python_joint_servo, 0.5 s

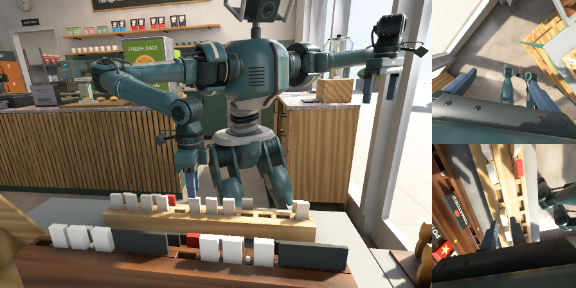R joints 74 90 -93 124 -101 74 -20, 315 -385 119, 0 0 -100, -83 56 0, 26. L joints 97 60 -79 121 -78 103 -118, 373 238 307, 0 0 -100, 0 -100 0, 110. Torso joints 405. Base. Camera 839 -545 414, -87 38 -30, 42 91 -5
right.servo_j([1.291, 1.563, -1.628, 2.166, -1.766, 1.294, -0.350])
right.gripper.move(0.026)
left.servo_j([1.697, 1.047, -1.384, 2.104, -1.362, 1.791, -2.055])
left.gripper.move(0.110)
torso.move(0.405)
base.move(0.000, 0.000, 0.000)

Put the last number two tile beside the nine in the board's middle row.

right.servo_j([1.233, 1.530, -1.665, 2.129, -1.820, 1.216, -0.336])
